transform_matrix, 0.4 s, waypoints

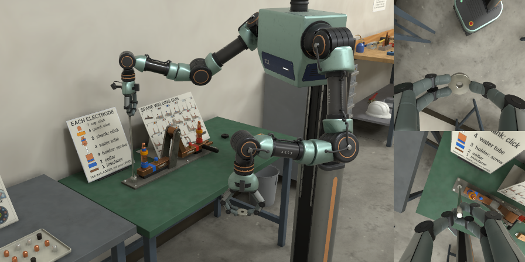R 609 -410 357, 0 0 -100, -51 -86 0, 0, tips 0 -7 144, 12 9 147, -12 -3 141. L 412 333 236, 0 0 -100, -86 51 0, 28, tips 0 25 130, 12 -21 131, -12 -20 131. Base. Camera 907 1331 940, -31 -88 -36, -94 33 -1
right matrix: 0.857 -0.515 0.000 0.609 -0.515 -0.857 0.001 -0.410 0.000 -0.001 -1.000 0.357; gripper: 0.000; thumb: 0.000 -0.007 0.144; index: 0.012 0.009 0.147; middle: -0.012 -0.003 0.141
left matrix: -0.514 -0.858 0.001 0.412 -0.858 0.514 0.003 0.333 -0.003 0.001 -1.000 0.236; gripper: 0.028; thumb: 0.000 0.025 0.130; index: 0.012 -0.021 0.131; middle: -0.012 -0.020 0.131
base: 0.000 0.000 0.000

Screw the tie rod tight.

right matrix: 0.121 -0.993 -0.002 0.612 -0.993 -0.121 -0.001 -0.407 0.001 0.002 -1.000 0.357; thumb: 0.000 0.019 0.127; index: 0.012 -0.020 0.131; middle: -0.012 -0.014 0.135
left matrix: -0.514 -0.858 0.001 0.412 -0.858 0.514 0.002 0.333 -0.002 0.001 -1.000 0.236; gripper: 0.013; thumb: 0.000 0.009 0.122; index: 0.012 -0.008 0.124; middle: -0.012 -0.007 0.125
